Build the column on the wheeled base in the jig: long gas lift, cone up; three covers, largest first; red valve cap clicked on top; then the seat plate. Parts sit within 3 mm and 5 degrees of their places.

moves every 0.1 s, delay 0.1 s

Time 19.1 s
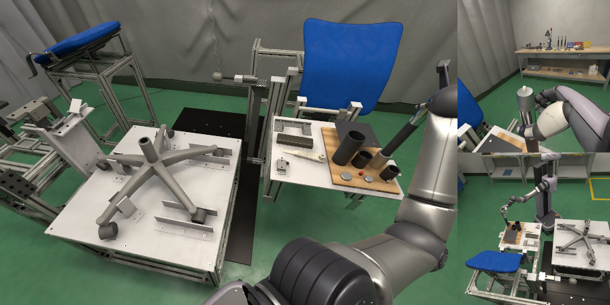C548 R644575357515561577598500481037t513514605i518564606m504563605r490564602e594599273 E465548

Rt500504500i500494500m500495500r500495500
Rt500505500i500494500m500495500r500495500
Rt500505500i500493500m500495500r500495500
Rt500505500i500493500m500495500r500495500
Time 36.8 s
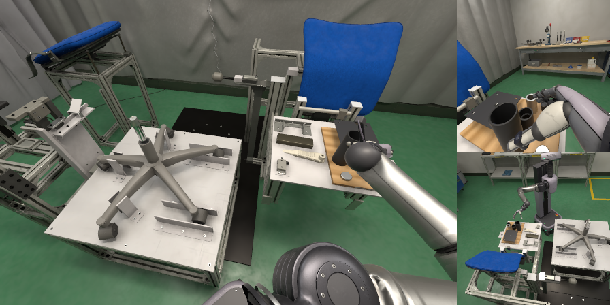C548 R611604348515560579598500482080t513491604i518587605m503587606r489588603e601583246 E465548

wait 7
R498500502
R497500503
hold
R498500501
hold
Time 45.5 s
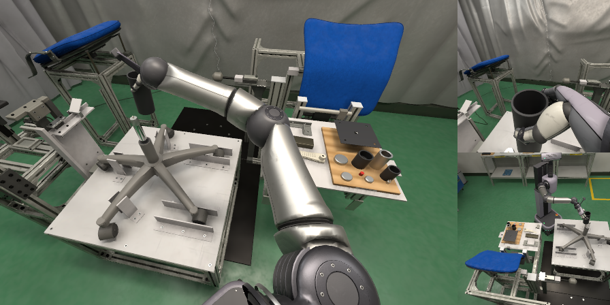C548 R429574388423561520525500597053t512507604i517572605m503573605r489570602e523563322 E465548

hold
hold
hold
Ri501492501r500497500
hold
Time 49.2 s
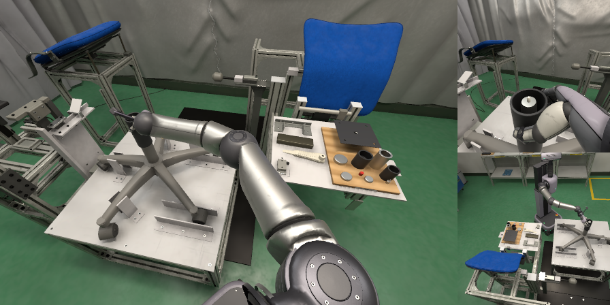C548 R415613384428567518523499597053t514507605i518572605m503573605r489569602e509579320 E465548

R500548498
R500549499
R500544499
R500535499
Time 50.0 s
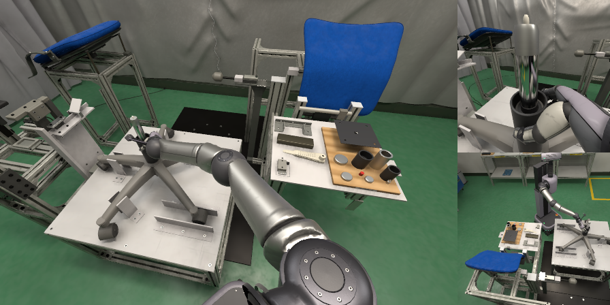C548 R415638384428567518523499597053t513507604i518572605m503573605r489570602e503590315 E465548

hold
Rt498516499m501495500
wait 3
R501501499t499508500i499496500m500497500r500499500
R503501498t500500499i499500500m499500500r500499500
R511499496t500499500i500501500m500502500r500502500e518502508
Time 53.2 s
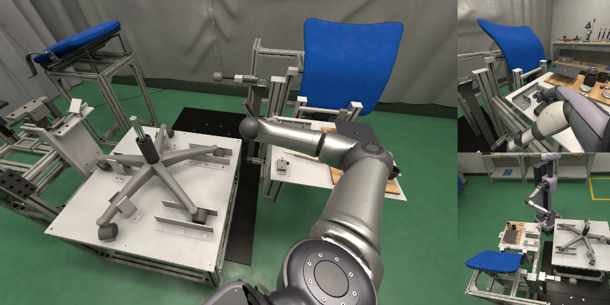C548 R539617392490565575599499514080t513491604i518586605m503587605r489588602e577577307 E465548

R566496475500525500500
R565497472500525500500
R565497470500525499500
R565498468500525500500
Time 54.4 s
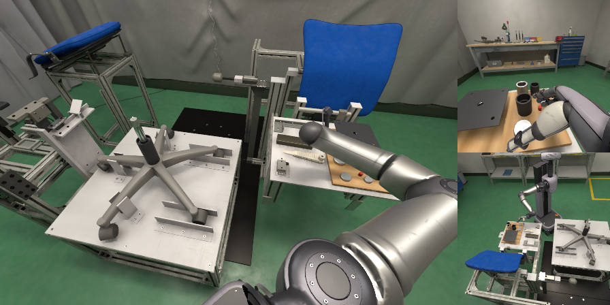C548 R607617358551565557575500434080t513491604i518586605m503587605r489588602e596574283 E465548

R531514483
R518510491500504499500
hold
hold
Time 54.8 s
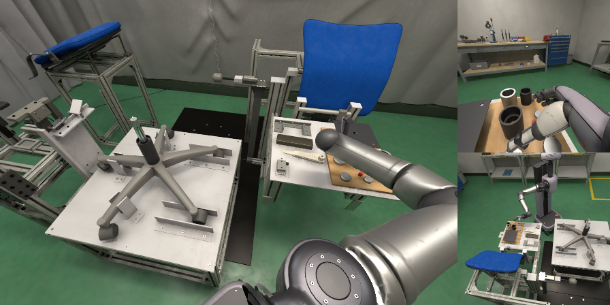C548 R620622351557565551567500426080t513491604i518586605m503587605r489588602e598574278 E465548

hold
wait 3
R498499501
R498499502
hold
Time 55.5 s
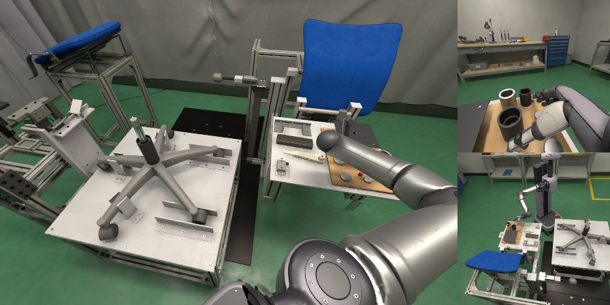C548 R621622351557564551566500425080t513491604i518586605m503587605r489588602e598574278 E465548

hold
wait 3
Rm500501500r501493501
Rt500499500i501503499m501501500r501469496
Rm502502500r501452478
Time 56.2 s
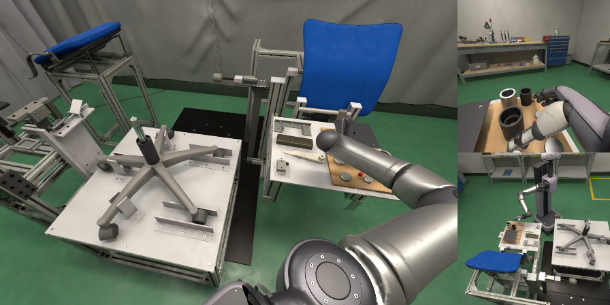C548 R620622351557564551566500425080t513491604i518586605m503588605r489586603e598574278 E465548

Rt500499500i502503499r502457458
Rr499478462
Rt500499500r500496478
Rr501500491
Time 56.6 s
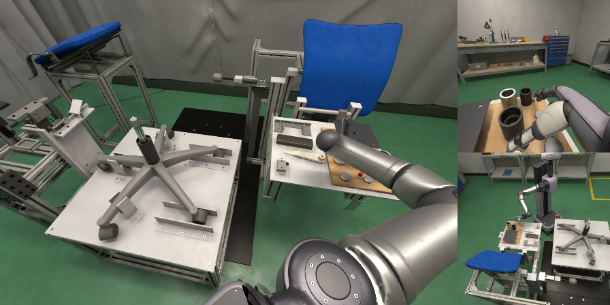C548 R620622351557564551566500425080t513490603i520588605m505589605r490534565e598574278 E465548

Rr501500496
R501502501t500506501i500495501m500495500
R506507505i500495501
R512514510i500496500m500495500
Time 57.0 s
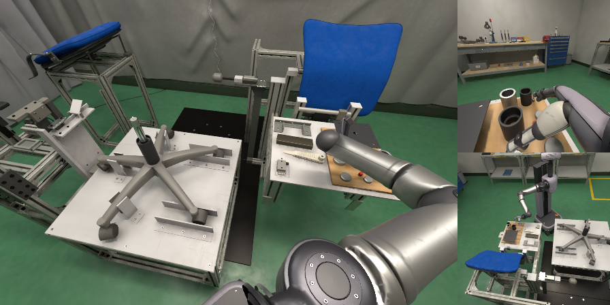C548 R620622351557564551566500425080t513490603i520588605m505589605r492534556e598574279 E465548

R517520514t500505501i500500499m500495500
R519521515t500503500i500502498
R516518513i500503498
R511512509i500503498
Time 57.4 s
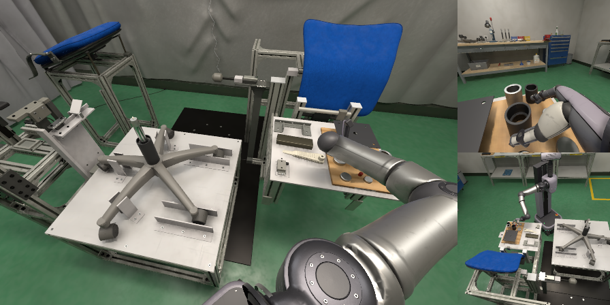C548 R625628355558564550566500425070t513498605i520579607m505581605r492534556e596575283 E465548

R506506505i500503498
R502502502t500503501i500506499m500498500
Rt500509501i500504499m500496500r500500498
Rt500499500i501502498m500501500r500500499
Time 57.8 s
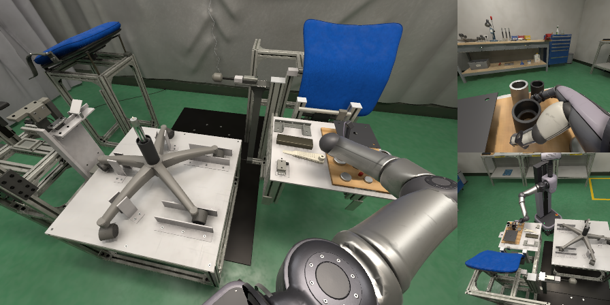C548 R629632357558564551566500425069t513499605i519580607m505580605r492534556e594575286 E465548

Rm500502500
Ri500498499r500500501
Ri500499500
hold
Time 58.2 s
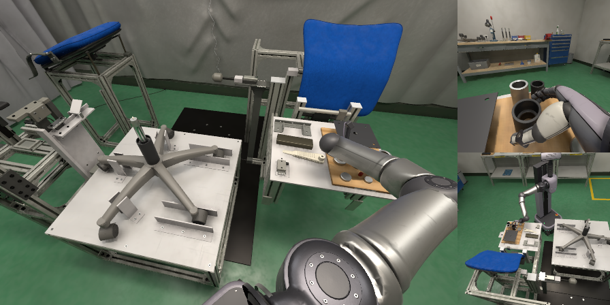C548 R629632357557564551566500425070t513498605i520581605m505581605r492534555e594575286 E465548

hold
Rt500505500i500495500m500495500
hold
Ri500496500m500495500
Rt500504500i500495500m500495500
Rt500504500m500495500
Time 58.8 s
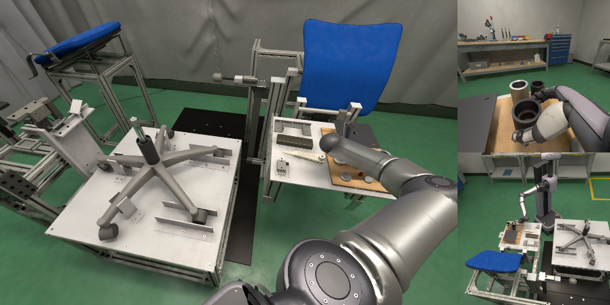C548 R629632357557564551566500425060t513503605i520576605m505575605r492534556e594575286 E465548

Rt500504500i500496500m500495500
Rt500504500i500495500m500495500
Rt500504500m500495500
Rt500504500i500495500m500495500
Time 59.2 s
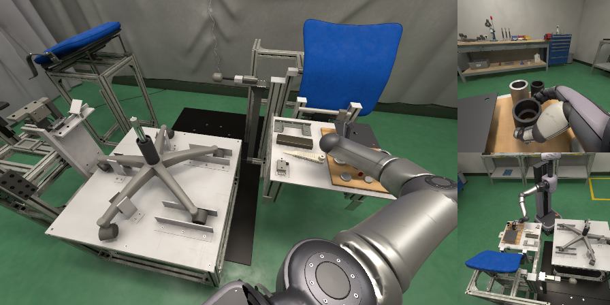C548 R629632357557564551566500425049t513507605i520569605m505569605r492534556e594575286 E465548

Rt500499500i500495500m500499500
Ri500498500
Rt500506500m500497499r500500499
R499494500t501513499i500497500m500494499r500500498
R499485500t501517498i499495499m500493498r500500497
R499470500t501515498i499494499
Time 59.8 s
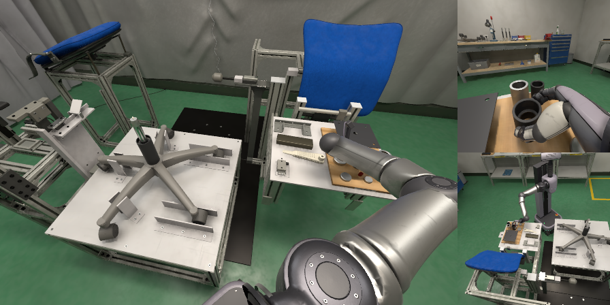C548 R629631357557564551566500425045t513509605i520567606m505567605r492534554e594575285 E465548

R499454499500499500500t500515498i499492499m500491498r500500498
R495440502500498500500r500500498
R490432505500496500500r500500498
R478432512500493500500
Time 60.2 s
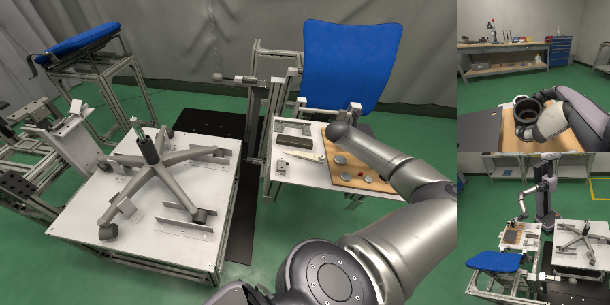C548 R628619358557565551567500426044t513510604i520566605m505567605r492534552e596575281 E465548

R463438520500488500500t501515498r500500498
R448451529501483499500
R435466536501479499500
R427479540501476499500r500501498
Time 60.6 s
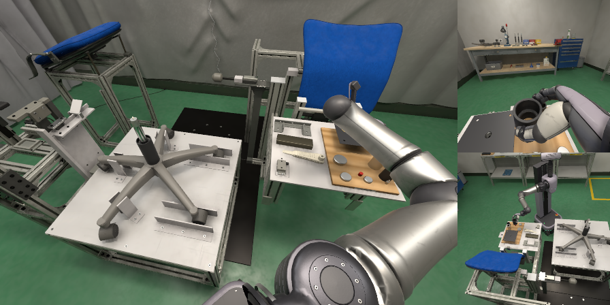C548 R618599364550565557575500434044t513510604i520566605m505566605r492534549e596574282 E465548

R422487541500474500500
R420491540500473500500
R418492537500473500500
R417492534500472500500r500501499
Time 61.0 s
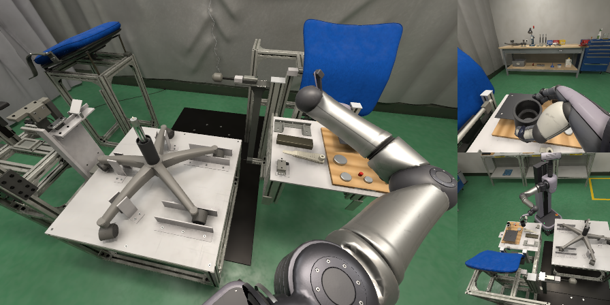C548 R594593377533565569590500457044t513509604i520566605m505566605r492535548e591574291 E465548

R417493531500472500500
R416493528500472500500
R416494526500472500500
R415494523500472500500
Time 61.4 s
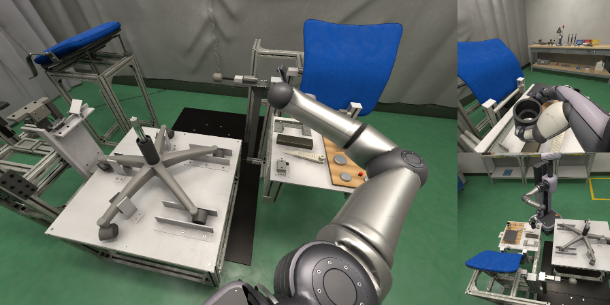C548 R562591390507565576600500491044t513509604i520566605m505566605r492536547e584573300 E465548

R415495519501472500500e474500525
R415495516501472500500e473501523
R414496513500473501500e471502522
R414496510500473501500
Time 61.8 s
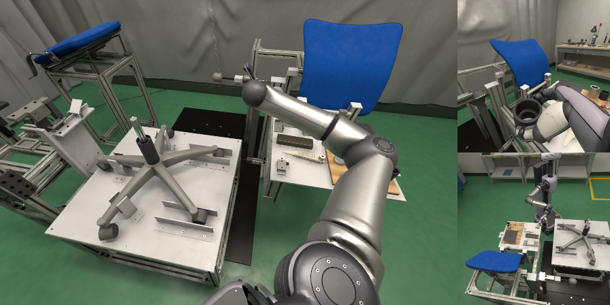C548 R534589396483564575597500523044t513509604i520566605m505566605r492536547e575572309 E465548

R413497507500472500500
R413497504501472500500
R412497501501472500500
R411497498500472500500
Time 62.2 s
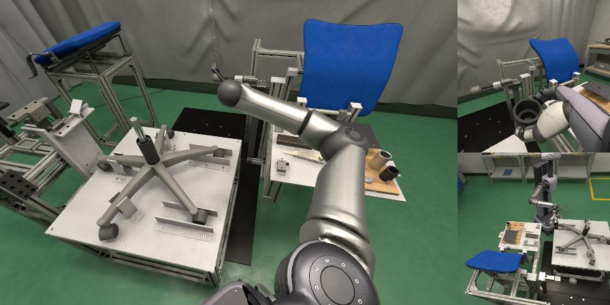C548 R508589399463565567588500548044t513509604i520566605m505566605r492536547e565572316 E465548

R411498495500472500500e461502515
R411499491500473500500
R411500488500473501500
R411500486500473501500
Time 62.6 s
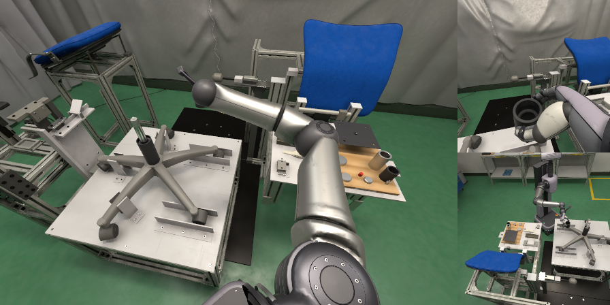C548 R475589397443565550566500575044t513509604i520566605m505566605r492536547e552572321 E465548

R411500484500473500500
R414500482501474500500e451501504
R420500482501476500500e452502501
R433500484501480501500e458504499
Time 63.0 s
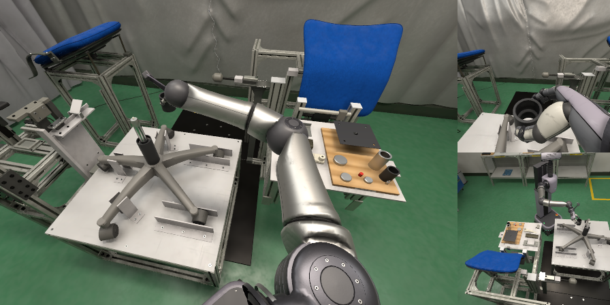C548 R445589392430565531540500592044t513509604i520566605m505566605r492536547e536571323 E465548

R449499488500485501500
R467499492500490501500
R483499495
hold
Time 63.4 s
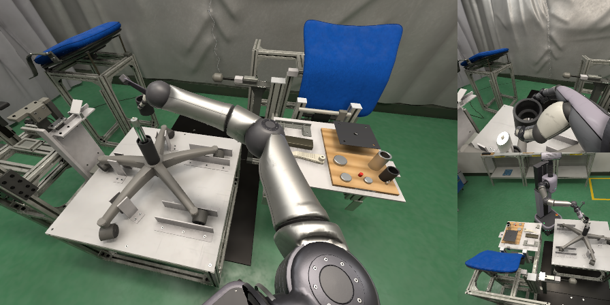C548 R430590388426564519525500597044t513509604i520566605m505566605r492536547e524573323 E465548

hold
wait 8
R501498498
hold
hold
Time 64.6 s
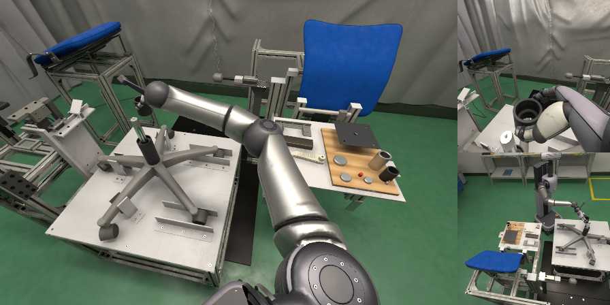C548 R428590387425564518523500597044t513509604i520566605m505566605r492536547e523573323 E465548

hold
hold
R493499497500500499500
R485499495500500498500
R474499492500501496500e470499494
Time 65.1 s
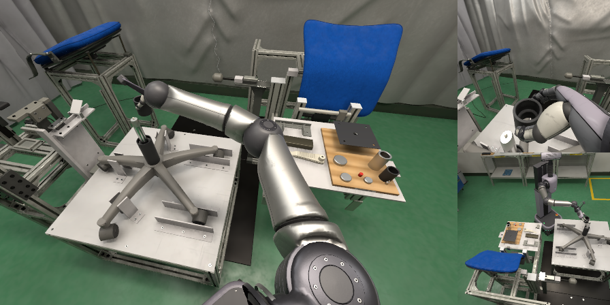C548 R427590387426564518523500597044t513509604i520566605m505566605r492536547e522573323 E465548

R467501490500501495500
R469506491
R477511493500500497500
R487517496
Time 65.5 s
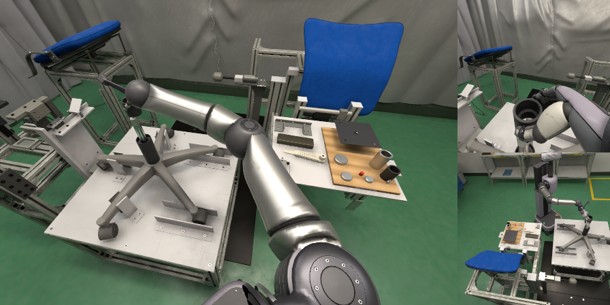C548 R419589385429568518524500597044t513509604i520566605m505566605r492536547e512571321 E465548

R495521498
R498528498
R500535498
R500544498
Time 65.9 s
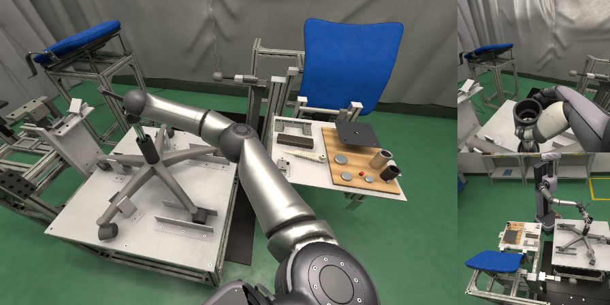C548 R416598384429569518524499597044t513509604i520566605m505566605r492536547e509573320 E465548

R500548499
R500547498
R500540498e498522497
R501529498
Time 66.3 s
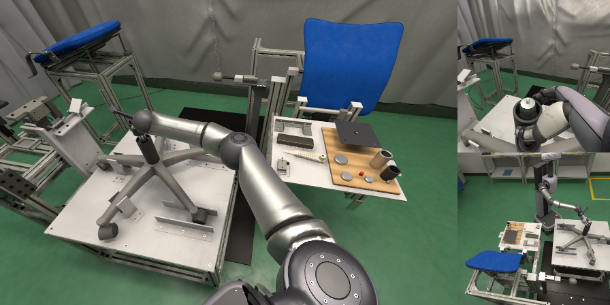C548 R416613384429569518524499597044t513509604i520566605m505566605r492536547e509579319 E465548

R501520499
R500514499
R500511499
R500511499
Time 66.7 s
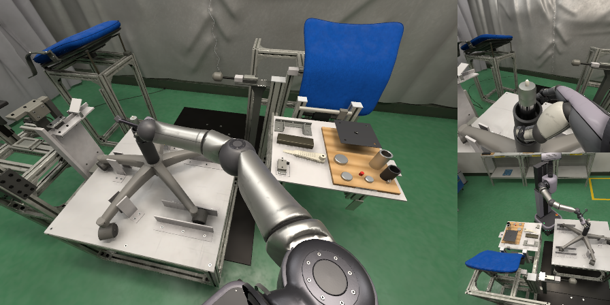C548 R416620384429568518524499597044t513509604i520566605m505566605r492536547e508584319 E465548

R500510499
R500507499
hold
hold
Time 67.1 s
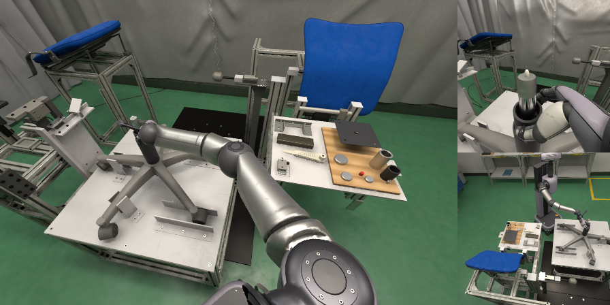C548 R416624384429569518524499597044t513509604i520566605m505566605r492536547e508586318 E465548

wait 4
R501500498t501508500i500496500m500496500
R504499498t499500500i499500500m500499500
R512497496t500498500i500501500m500501500
R523494494t500498500i500503500m500503500
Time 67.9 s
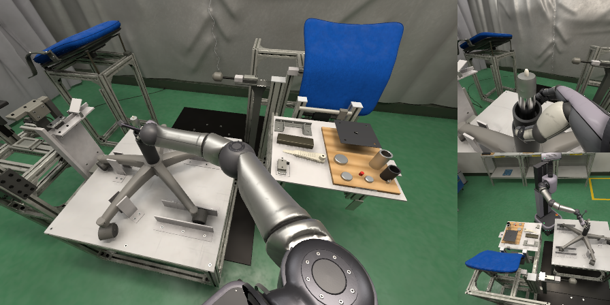C548 R417624384429569518524499597046t513508605i520567605m505567605r492536547e508586318 E465548

R540490494500502500500t500497500i500503500m500504500
R555487497500503500500t500493500i500508500m500509500r500499502
R568488505501505500500t500491500i500511500m500511500r500499504
R576489513500507500500r500499504e566495504
